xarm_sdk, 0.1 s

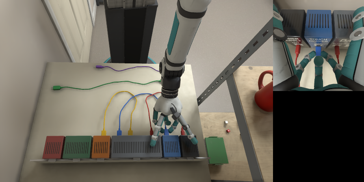R 641 11 64, 68 -10 -72, -67 -49 -56, 91, tips 0 -125 123, 112 -36 129, 8 12 145, 13 -17 93, -15 -5 146. Base. Camera 768 -174 756, -41 13 -90, 19 98 6
arm.set_servo_cartesian([640.7, 10.8, 64.2, -142.2, -23.8, -71.1])
arm.set_gripper_position(488)
arm.move_thumb(0.0, -124.5, 123.0)
arm.move_index(111.6, -36.0, 129.3)
arm.move_middle(8.4, 12.0, 145.5)
arm.move_ring(12.7, -16.8, 93.3)
arm.move_little(-14.7, -4.5, 146.1)
base.move(0.0, 0.0, 0.0)

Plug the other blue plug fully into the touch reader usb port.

arm.set_servo_cartesian([645.8, 10.3, 63.6, -141.8, -23.9, -71.2])
arm.set_gripper_position(405)
arm.move_thumb(0.0, -124.2, 122.4)
arm.move_index(111.6, -35.9, 129.4)
arm.move_middle(-1.2, 0.1, 136.7)
arm.move_ring(12.6, -16.7, 93.2)
arm.move_little(0.0, 0.4, 137.5)
base.move(0.2, 0.0, 0.0)
